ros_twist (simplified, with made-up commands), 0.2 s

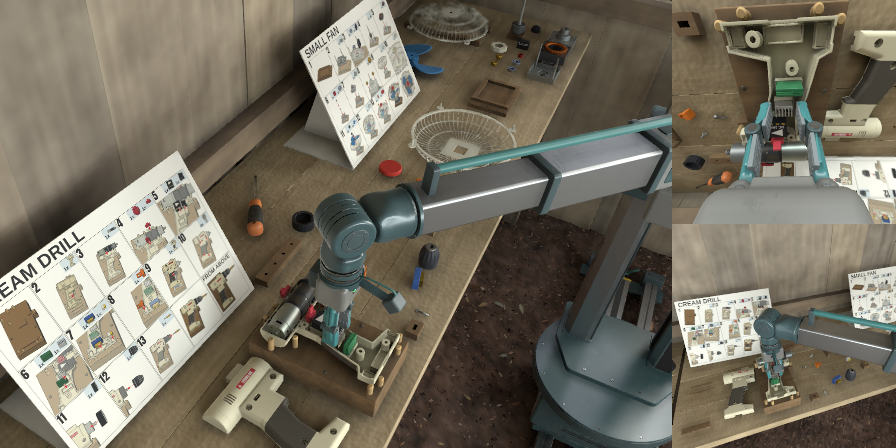R 739 -543 89, 0 0 -100, 100 0 0, 31. Base. Camera 1345 -275 920, -67 -31 -67, -46 89 5

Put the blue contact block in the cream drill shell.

twist: {linear: {x: 0.000, y: 0.000, z: 0.000}, angular: {x: 0.00, y: 0.00, z: 0.00}}
gripper: {position: 0.036}
cmd_vel: {linear: {x: 0.000, y: 0.000}, angular: {z: 0.00}}
